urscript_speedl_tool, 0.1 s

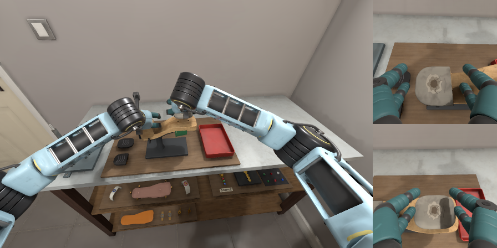R -13 306 463, -7 69 72, 99 0 10, 46, tips 19 -31 131, 19 31 131, -19 41 132, -19 -42 131. L -164 365 446, -6 70 72, 99 -2 11, 90, tips 19 53 131, 19 -53 131, -19 -53 131, -19 53 132. Base. Camera 536, 0 64 77, 100 0 0

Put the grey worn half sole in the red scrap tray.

speedl(in_tool([0.000, 0.000, 0.000, 0.00, 0.00, 0.00]), a=5) # right
rq_move(149) # right
set_thumb([0.000, 0.000, 0.000]) # right
set_index([0.000, 0.000, 0.000]) # right
set_middle([0.000, 0.000, 0.000]) # right
set_ring([0.000, 0.000, 0.000]) # right
speedl(in_tool([0.000, 0.000, 0.000, 0.00, 0.00, 0.00]), a=5) # left
rq_move(49) # left
set_thumb([0.000, 0.000, 0.000]) # left
set_index([0.000, 0.000, 0.000]) # left
set_middle([0.000, 0.000, 0.000]) # left
set_ring([0.000, 0.000, 0.000]) # left
set_base([0.000, 0.000, 0.00])
